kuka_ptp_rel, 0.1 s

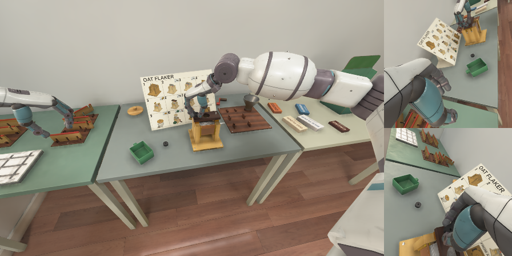R joints 101 75 -73 114 81 -56 9, 684 -337 166, -1 0 -100, 86 52 -1, 16, tips 17 36 153, 30 68 153, 6 76 155. L joints 119 49 -88 89 112 -63 -36, 791 183 225, 0 0 -100, -33 95 0, 48, tips 21 -24 153, 30 -92 155, 6 -92 154. Torso joints 432. Base. Head -30 41. Camera 210 -41 565, 65 -38 -66, -51 -86 0

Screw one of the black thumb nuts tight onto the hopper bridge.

R: PTP_REL {A1 -0.09, A2 -0.22, A3 0.12, A4 1.19, A5 -3.94, A6 -1.81, A7 6.81}
R: GRIP(0.2)
L: PTP_REL {A1 -0.02, A2 0.01, A3 0.01, A4 -0.04, A5 0.03, A6 -0.01, A7 -0.06}
